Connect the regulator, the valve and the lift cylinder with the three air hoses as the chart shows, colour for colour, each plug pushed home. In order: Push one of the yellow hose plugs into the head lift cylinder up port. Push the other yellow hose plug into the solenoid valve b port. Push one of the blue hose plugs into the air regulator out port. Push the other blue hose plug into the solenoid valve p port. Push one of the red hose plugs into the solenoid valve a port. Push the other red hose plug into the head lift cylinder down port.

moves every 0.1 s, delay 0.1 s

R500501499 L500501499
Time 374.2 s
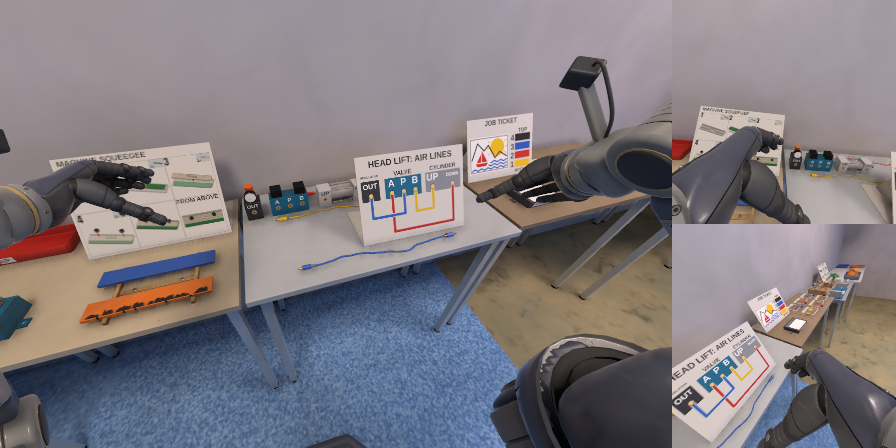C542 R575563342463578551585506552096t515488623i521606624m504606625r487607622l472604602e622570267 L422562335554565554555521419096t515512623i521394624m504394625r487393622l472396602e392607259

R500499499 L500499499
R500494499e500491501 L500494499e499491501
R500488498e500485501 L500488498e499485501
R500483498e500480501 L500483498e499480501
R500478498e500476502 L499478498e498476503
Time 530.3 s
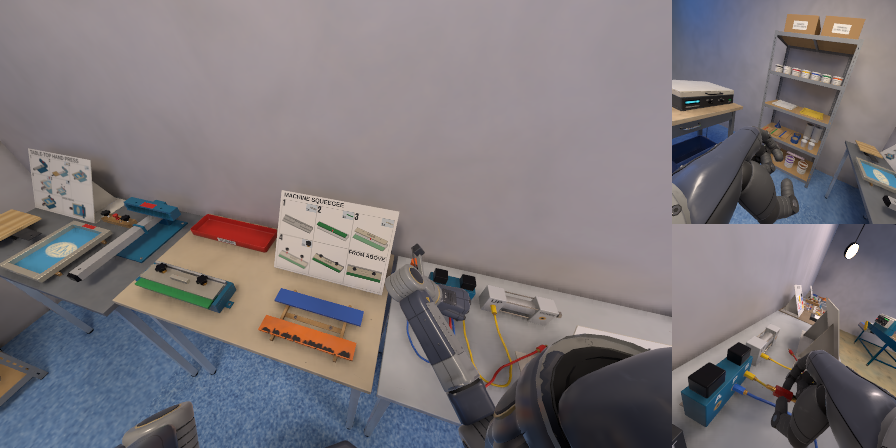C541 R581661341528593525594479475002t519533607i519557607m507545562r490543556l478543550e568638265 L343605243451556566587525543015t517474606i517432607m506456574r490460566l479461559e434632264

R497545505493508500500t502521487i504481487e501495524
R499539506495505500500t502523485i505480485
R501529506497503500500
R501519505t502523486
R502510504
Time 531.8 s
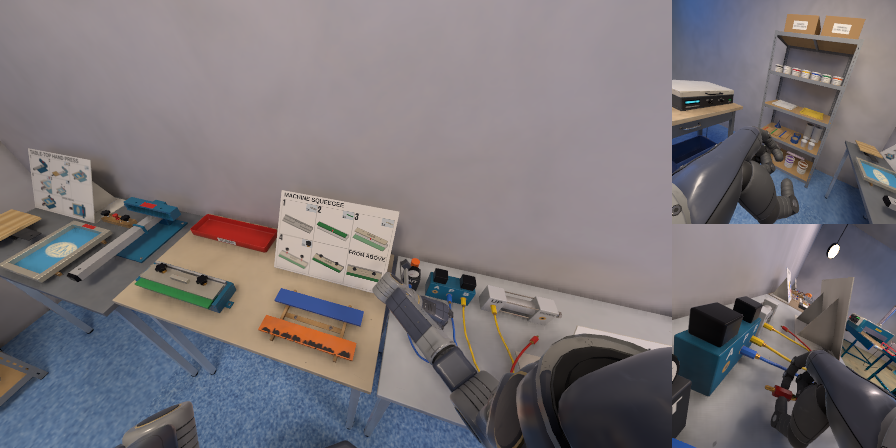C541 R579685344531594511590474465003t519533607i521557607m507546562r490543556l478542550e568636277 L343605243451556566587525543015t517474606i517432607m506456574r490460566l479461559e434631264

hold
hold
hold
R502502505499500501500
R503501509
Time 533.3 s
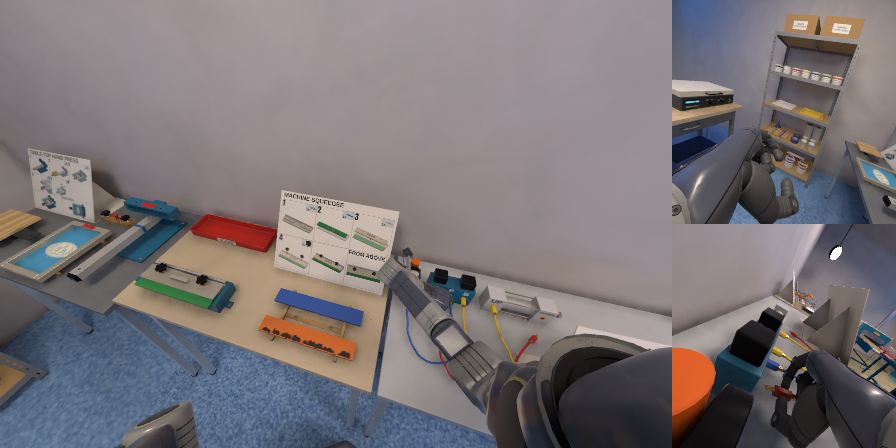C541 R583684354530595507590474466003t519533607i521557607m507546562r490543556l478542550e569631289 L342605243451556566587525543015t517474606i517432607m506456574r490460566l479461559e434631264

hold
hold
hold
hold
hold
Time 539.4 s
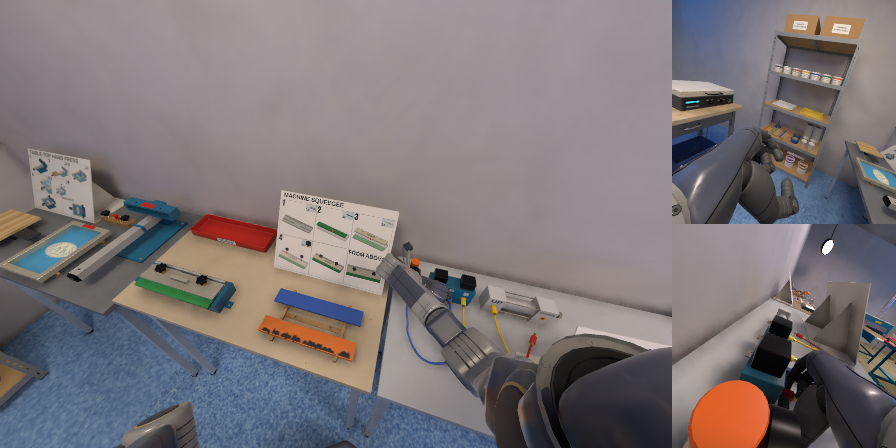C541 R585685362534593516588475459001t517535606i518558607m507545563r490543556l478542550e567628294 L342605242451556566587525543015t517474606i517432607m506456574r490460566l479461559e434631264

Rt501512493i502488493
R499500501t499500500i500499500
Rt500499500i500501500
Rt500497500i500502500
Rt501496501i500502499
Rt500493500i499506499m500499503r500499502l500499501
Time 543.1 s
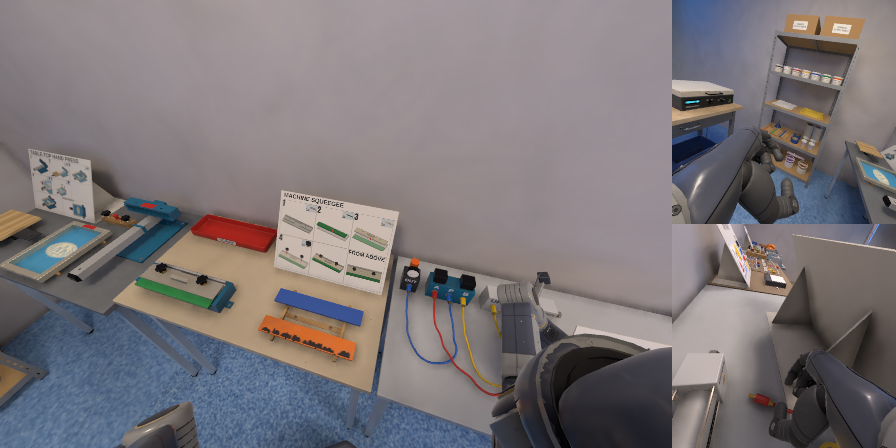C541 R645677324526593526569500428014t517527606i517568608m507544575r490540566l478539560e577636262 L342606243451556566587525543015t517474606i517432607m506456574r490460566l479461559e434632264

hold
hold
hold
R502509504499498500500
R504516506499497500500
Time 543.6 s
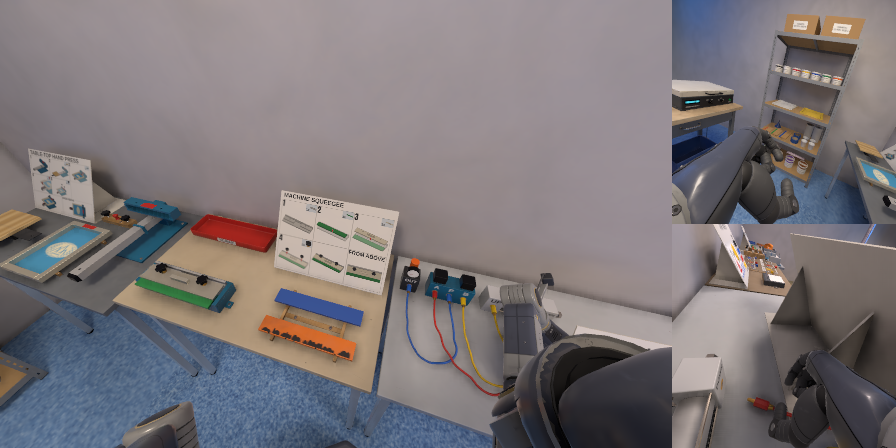C541 R646677324527593526568500427015t518526606i517568608m507544575r490540566l478539560e577636262 L342606243451556566587524543015t517474606i517432607m506456574r490460566l479461559e434632264

R507524509500496500500e506498501
R508529511500495500500
R508527510
R505520509500498500500
R503513505
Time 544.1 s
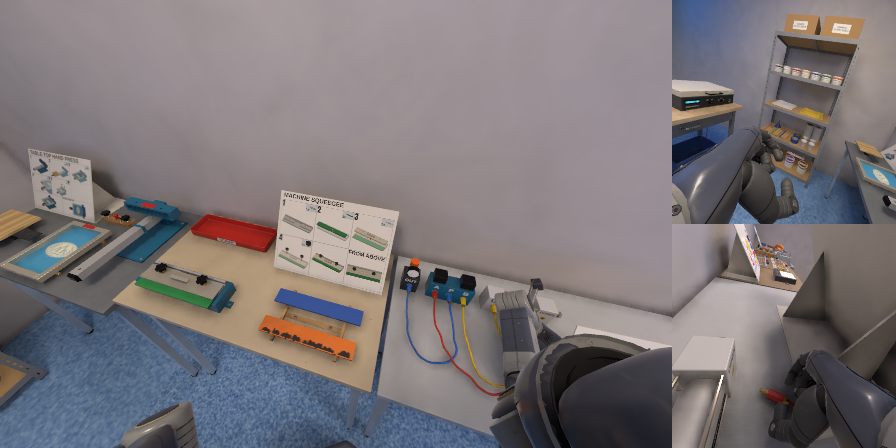C541 R649688328525593527573500432015t518526606i517568608m507544575r490540566l478539560e580634264 L342605243451556566587525543015t517474606i517432607m506456574r490460566l479461559e434631264

R502508502
R501505501
hold
hold
R501503501
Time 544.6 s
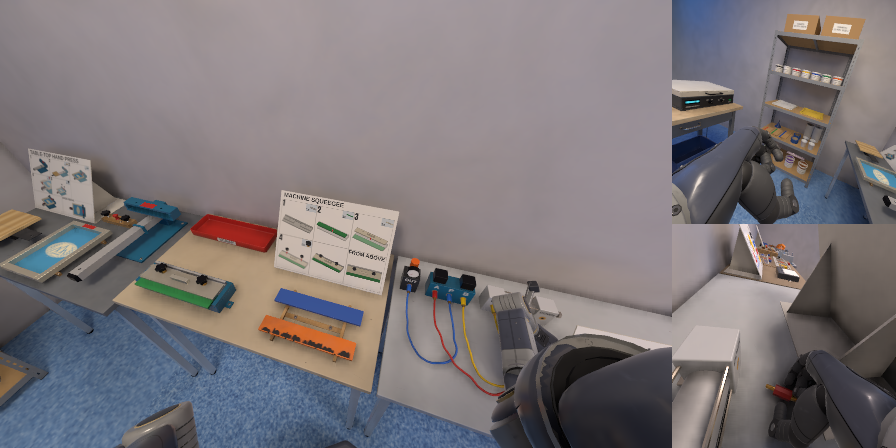C541 R649692329525593527574500432015t518526606i517568608m507544575r490540566l478539560e581634266 L342605243451556566587524543015t517474606i517432607m506456574r490460566l479461559e434631264

R501504501
hold
hold
Rt500505500i500495500
hold
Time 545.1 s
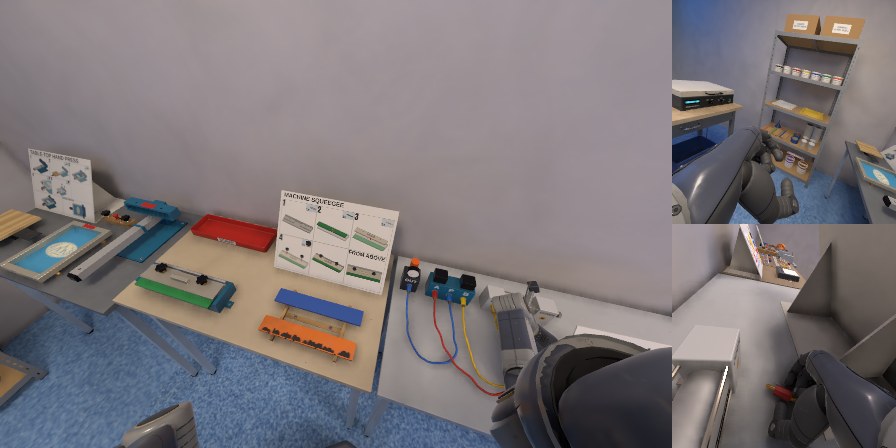C541 R649692329525593527574500432015t518526606i517568608m507544575r490540566l478539560e581634266 L342605243451556566587524543015t517474606i517432607m506456574r490460566l479461559e434631264

Ri501495500
Ri501495500
Ri501495500
Rt499502500i500495500
Rt499503500i500495500
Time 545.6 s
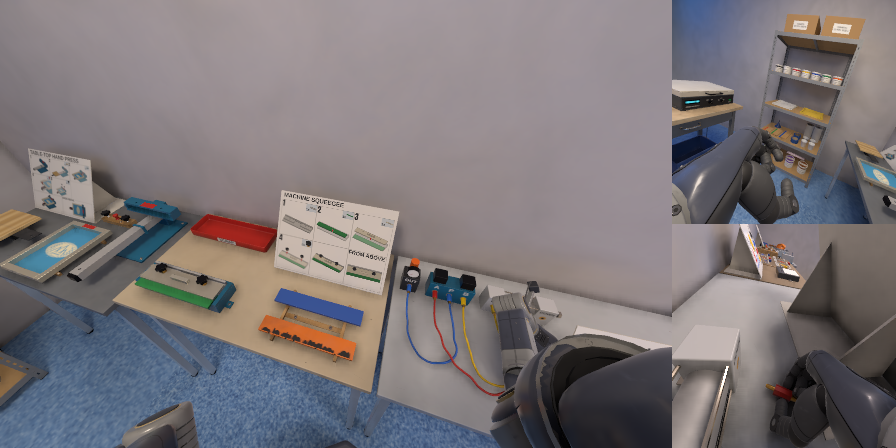C541 R649692329525593527574500432006t518531606i519560608m507544575r490540566l478539560e581634266 L342605243451556566587524543015t517474606i517432607m506456574r490460566l479461559e434631264

Rt500503499i500497499
Rt501513494i502489493m500500497r500500498l501501498
Rt502521488i504481486r500500497
Rt503521487i505481486m500500497r500500497l501500497
Rt502516491i503485490m500500497r500500497l501500497
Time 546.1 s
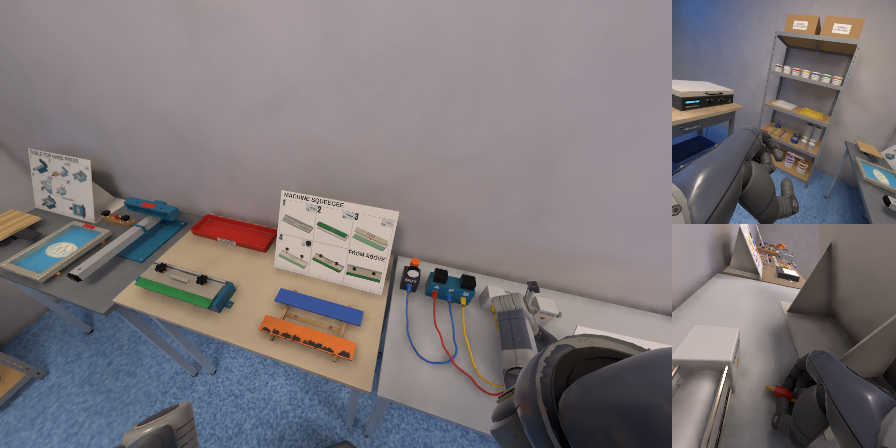C541 R649692329525593527574500432002t518534605i519557607m507544572r490540564l479540558e581634266 L342605243451556566587525543015t517474606i517432607m506456574r490460566l479461559e434631264

Rt501511495i502489494m500500497r500500497
Rt501508496i502491495m500500497r500500497l500500498
Rm500500497r500500497l500500498
Rm500500497l500500498
R501500503499500499500m500500497r500501497l500501498
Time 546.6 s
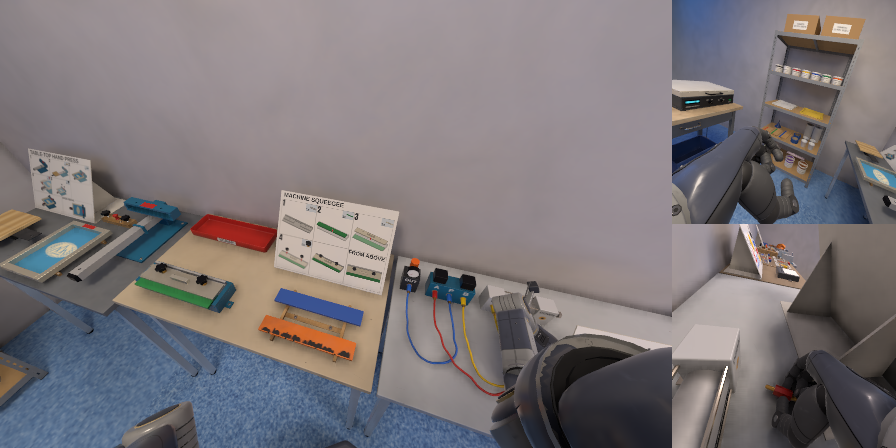C541 R649692329525593527574500432002t518534606i519558607m507544568r490540560l479540554e581634266 L342605243451556566587524543015t517474606i517432607m506456574r490460566l479461559e434631264

R502495505498500498500
R505491506497497496500m500500497l500501498
R508490507495493494500
R511492507495489493500m500501498r499501499l500501499
R513495506495487493500
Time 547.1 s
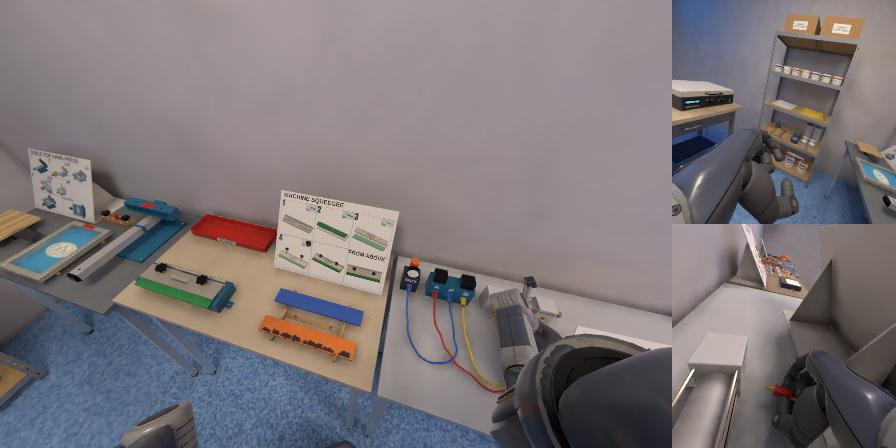C541 R651688330529593524577492436002t518534606i520558607m507544563r490541557l478541551e582633266 L342605243451556566587525543015t517474606i517432607m506456574r490460566l479461559e434631264

R513497505495485493500
R513498505496484493500r500502499e501501487
R512499504497486493500
R510499503498490494500
R506501503499494497500
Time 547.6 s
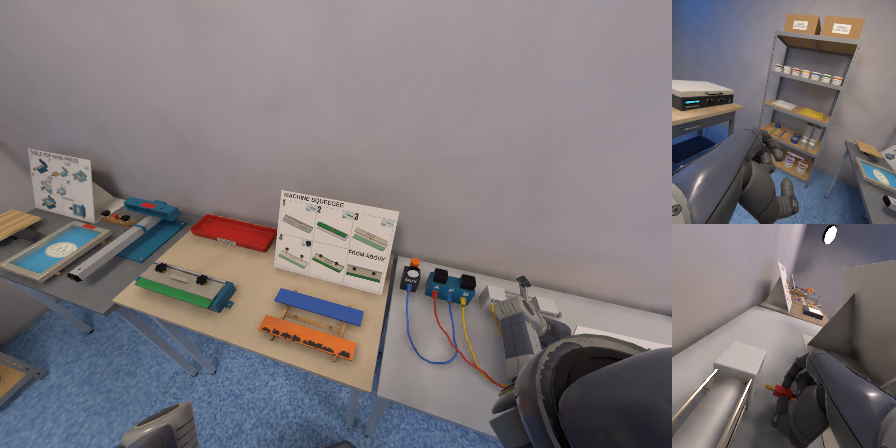C541 R658685333535590525589477460002t518534606i520558607m507545562r490543556l478542551e583633262 L342605243451556566587525543015t517474606i517432607m506456574r490460566l479461559e434631264

hold
hold
hold
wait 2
R501502504
R502502506
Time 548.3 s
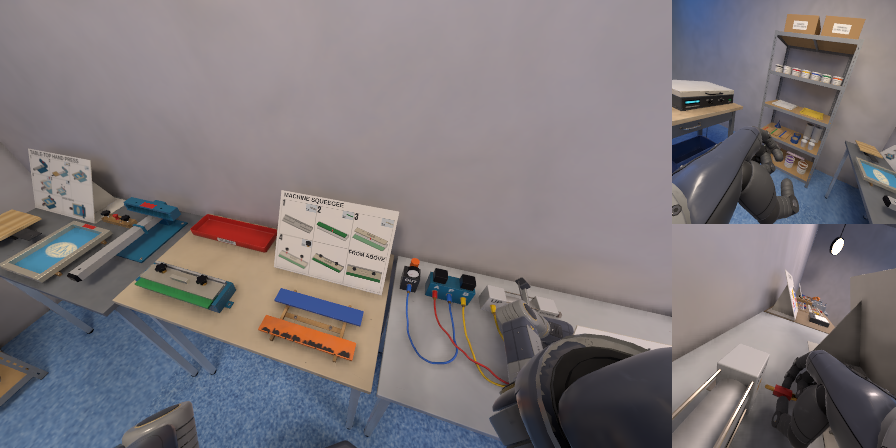C541 R659685333536589527590474465002t518534606i520558607m507545562r490543556l478542551e582633260 L342605243451556566587525543015t517474606i517432607m506456574r490460566l479461559e434631264

R502502506
R502503504
R502502504
R502502504
R501502504
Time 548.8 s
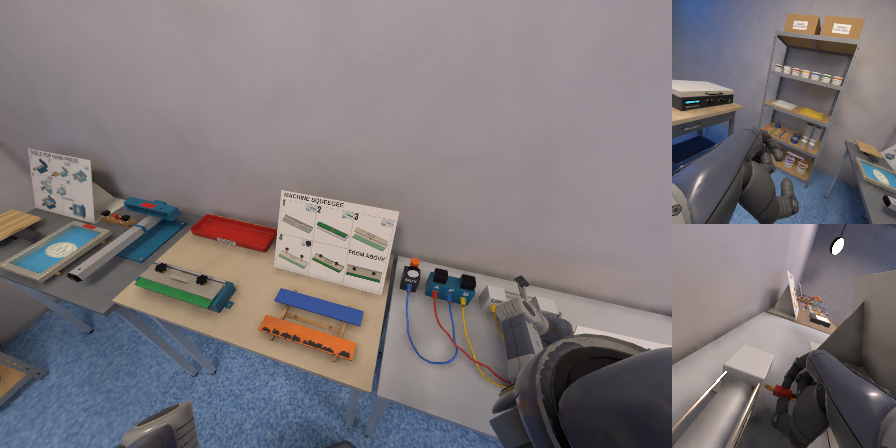C541 R660685335536590527590474465002t518534606i520558607m507545562r490543556l478542551e584633262 L342605243451556566587525543015t517474606i517432607m506456574r490460566l479461559e434631264

R501502504
R502502504
R502502504
R502502504t502511494i501488493
R502502505t503513493i502486491
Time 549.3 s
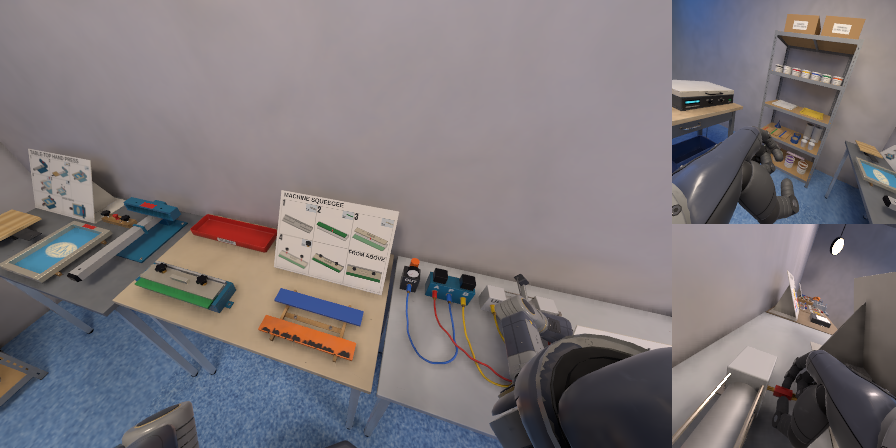C541 R660685336536590526590474465002t518534606i520558607m507545562r490543556l478542551e585632264 L342605243451556566587524544015t517474606i517432607m506456574r490460566l479461559e434631264

Rt503515491i503484490
Rt504518490i504482489
Rt504520488i505481487
Rt504521487i505480486
R502502504
R503501508
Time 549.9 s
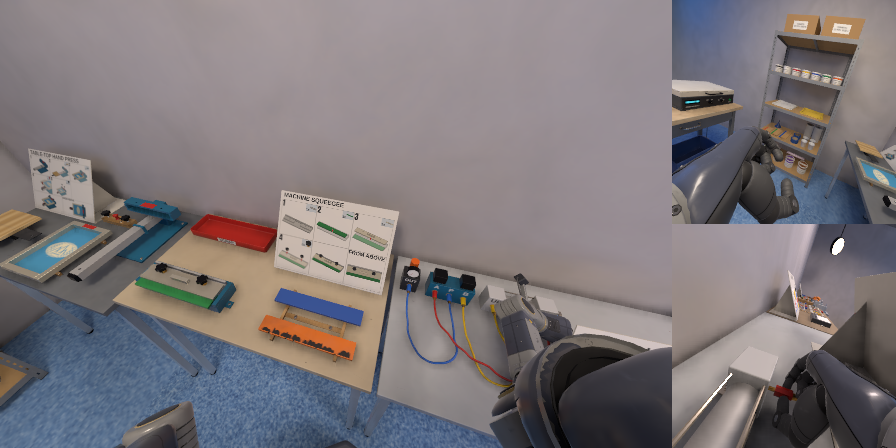C541 R661685337536590527590474465002t518535605i519557607m507545562r490543556l478542551e585632264 L342605243451556566587524543015t517474606i517432607m506456574r490460566l479461559e434632264

R504501511
R504501512500500499500
R503501511500502499500
R502500512501503500500
R502500513501503500500
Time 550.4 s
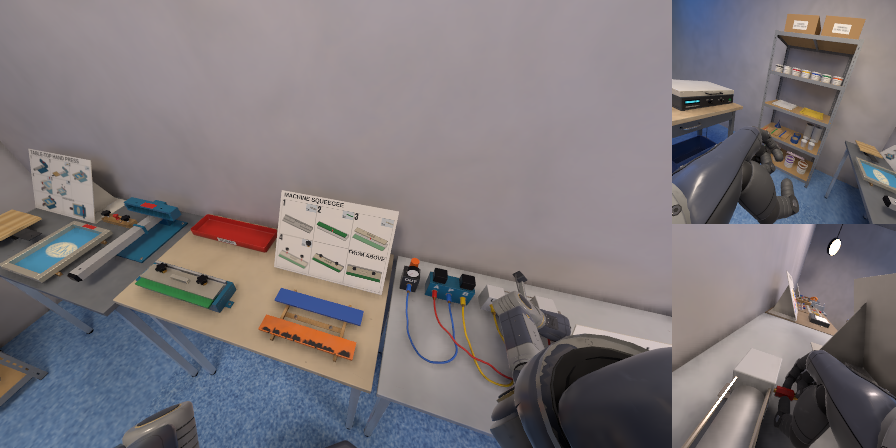C541 R661685339537589525589474462001t516535605i519558607m507545562r490543556l478542551e587631268 L342606243451556566587524544015t517474606i517432607m506456574r490460566l479461559e434632265

R502500512501502499500
R501500513501502499500
R501500513501503500500
R502500513501502500500
R502500511500499500500
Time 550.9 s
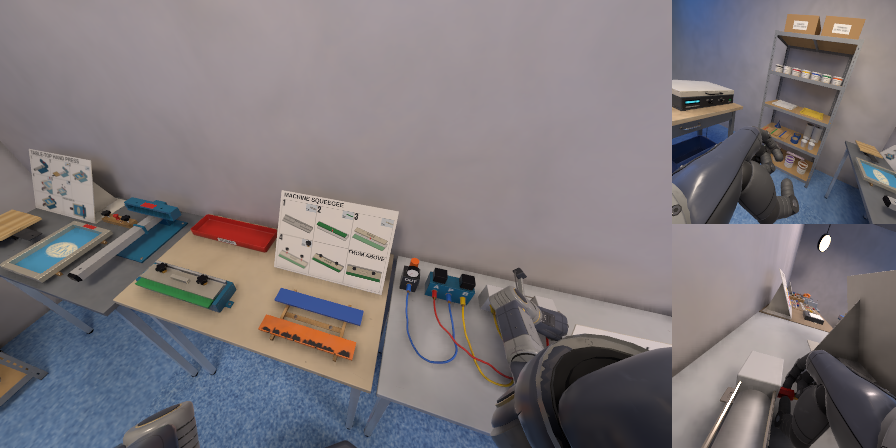C541 R661685340539589524586474456001t515535605i518558607m507545562r490543556l478542551e587629271 L342605243451556566587525544015t517474606i517432607m506456574r490460566l479461559e434632265

R503500512500496500500t506520488
R503501512499495500500
R503501513499495500500
R503501513500498499500
hold
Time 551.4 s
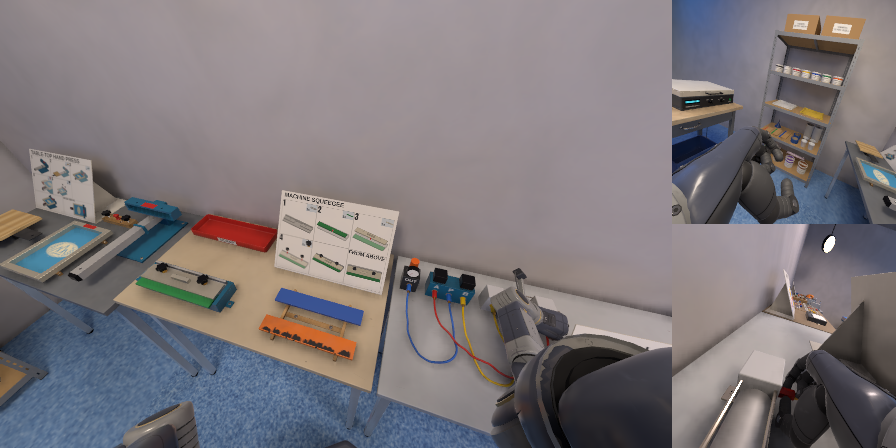C541 R662685341538589525587474459001t515535605i519558607m507545562r490543556l478542551e588629271 L342606243451556566587524544015t517474606i517432607m506456574r490460566l479461559e434632265

R503500514500499500500
hold
hold
R501502505500499500500
R500501505
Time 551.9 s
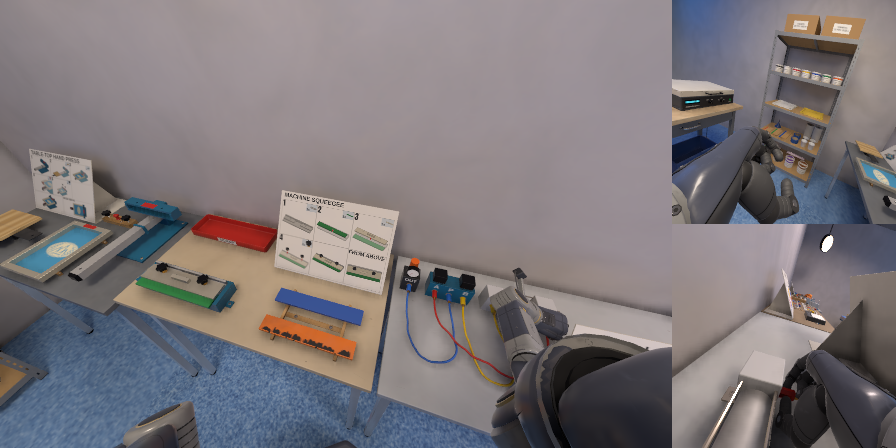C541 R662685341538589525587474458001t514536605i518558607m507545562r490543556l478542551e588629272 L342606243451556566587524544015t517474606i517432607m506456574r490460566l479461559e434632265

R499500504
R498500502500498500500
hold
Rt505520487
hold
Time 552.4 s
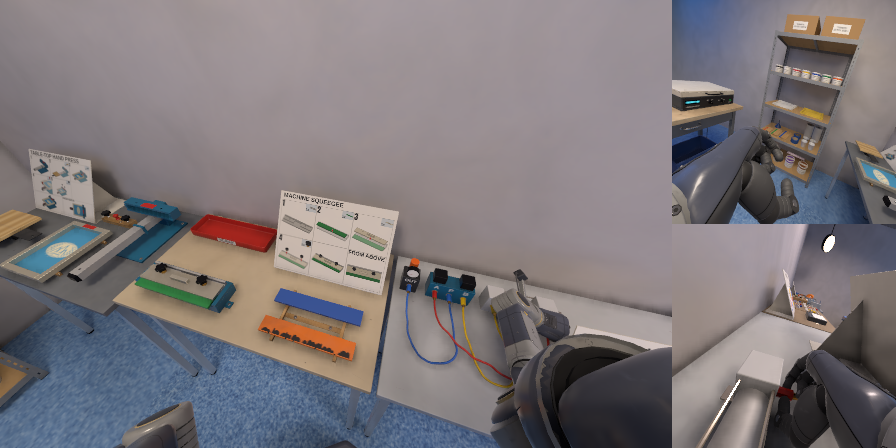C541 R661685339538589526587475459001t516535605i518558607m507545562r490543556l478542551e586630268 L342605243451556566587525544015t517474606i517432607m506456574r490460566l479461559e433631264

hold
R500502501
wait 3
R501502501
hold
hold
Rt503520486
Rt502515492i503485491
Rt501505498i501495498
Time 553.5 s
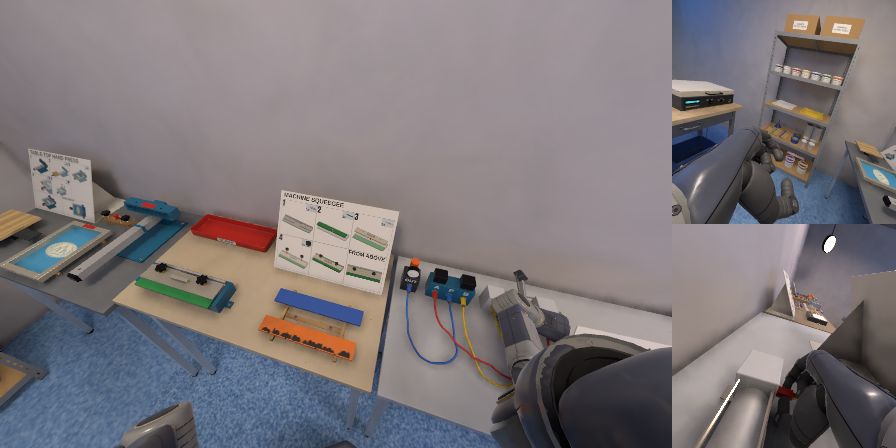C541 R661685339538589526588474459001t516535605i518558607m507545562r490543556l478542551e586630268 L342605243451556566587525543015t517474606i517432607m506456574r490460566l479461559e434631264

Rt500499500i500501500
Rt500498500i499501500
Rt500496501i499502499
Rt500495501i499504499m500500501
Rt501493500i499507499m500499505r500499502l500499501
Rt501497499i499505500m500499506r500498506l501498505
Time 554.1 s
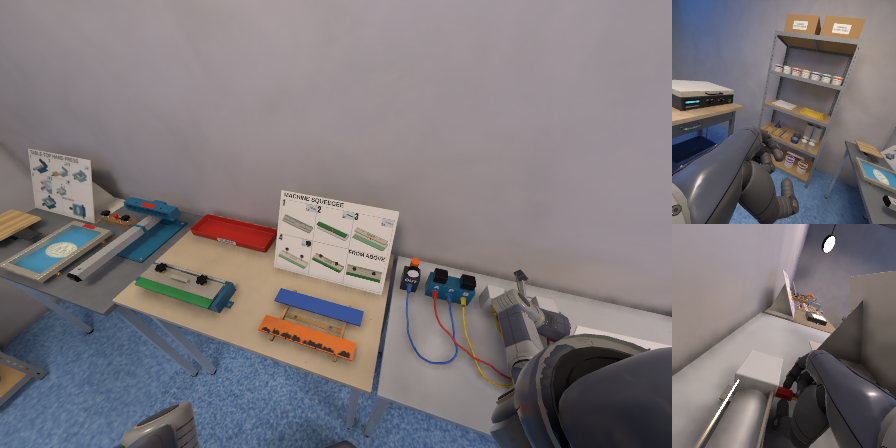C541 R661685339538589526588474459008t516530607i518561607m507545562r490543556l478542551e586630268 L342605243451556566587525543015t517474606i517432607m506456574r490460566l479461559e434631264

Rm500500506r500498504l500499504
Ri500500501m500500506r500498506l500499503
Rm499500505r500499505l501498503
Rm499499504l501499503
Rr500500502
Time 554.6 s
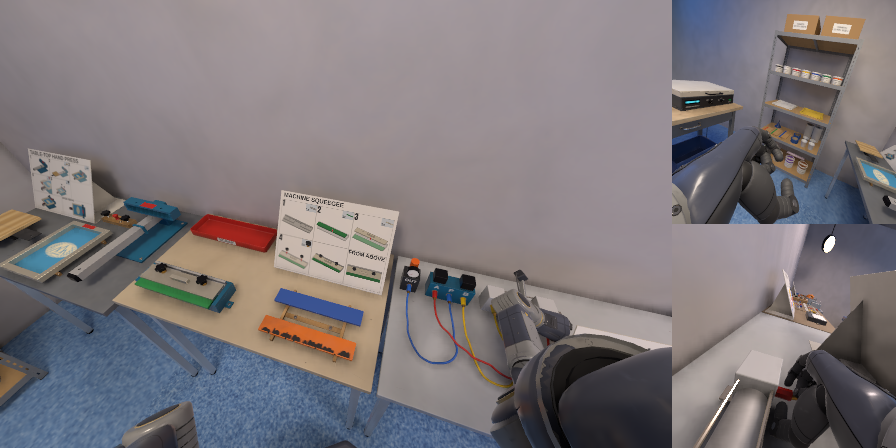C541 R661685339538589526588474459013t517527606i517566608m506544572r490540564l478539556e586630268 L342605243451556566587525543015t517474606i517432607m506456574r490460566l479461559e434631264

Rm500500501r500500501l500500501
Rl500500501
Rl500500501
R500501501
R498497500m500500501
R496491499
R495483498
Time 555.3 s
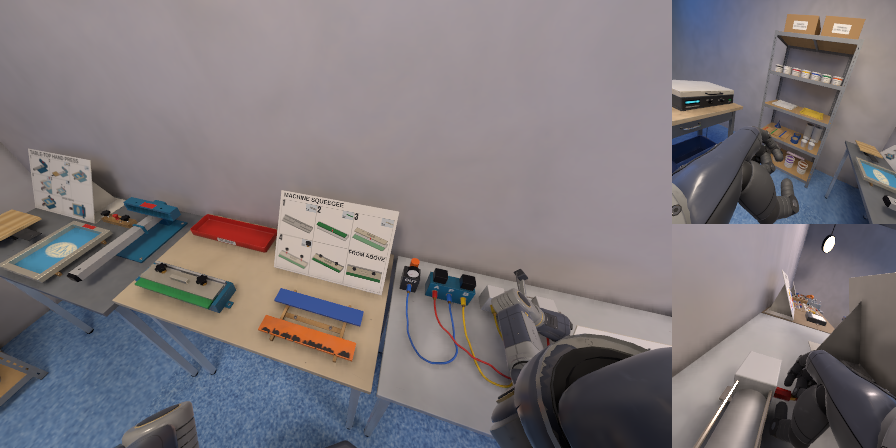C541 R660683339538589526588474459012t517527606i517566608m506543574r490540566l478539559e586631267 L342605243451556566587525543015t517474606i517432607m506456574r490460566l479461559e434631264

R495478496
R497478496
R498482498
R500491500
R501499501
